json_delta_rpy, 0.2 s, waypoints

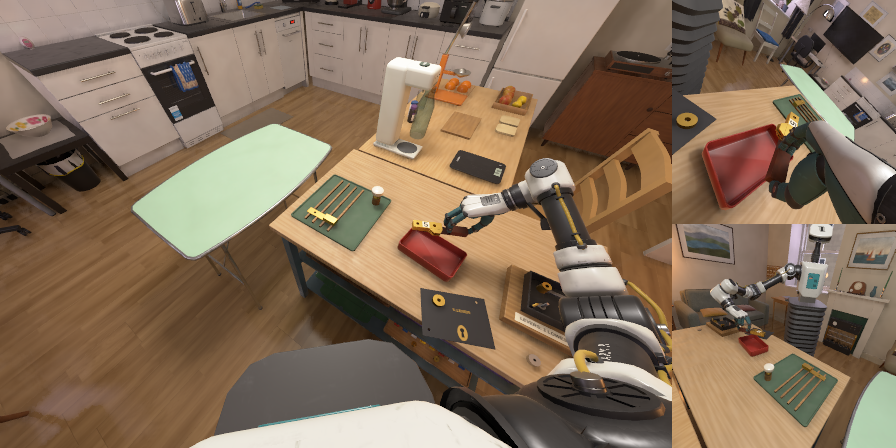R 443 -442 887, 4 12 -99, 30 95 12, 44, tips 14 18 124, 23 77 126, 6 77 125, -10 43 56, -22 42 51. Base. Head -8 49. Camera 91 -17 1425, 61 -8 -78, -13 -99 0

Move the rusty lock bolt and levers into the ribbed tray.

{"arm": {"position": {"x": 0.1, "y": 0.5, "z": 2.0}, "rotation": {"roll": 0.6, "pitch": -0.2, "yaw": 0.0}, "grip": 0.30, "thumb": {"thumb_x": 3.3, "thumb_y": 36.9, "thumb_z": -11.9}, "index": {"index_x": -1.6, "index_y": -20.0, "index_z": -4.6}, "middle": {"middle_x": -0.4, "middle_y": -20.5, "middle_z": -7.7}, "ring": {"ring_x": -0.1, "ring_y": 0.2, "ring_z": -0.1}, "little": {"little_x": 0.5, "little_y": -0.4, "little_z": 0.3}}, "base": {"forward": 3.2, "left": 2.4, "turn_left": 0.5}}
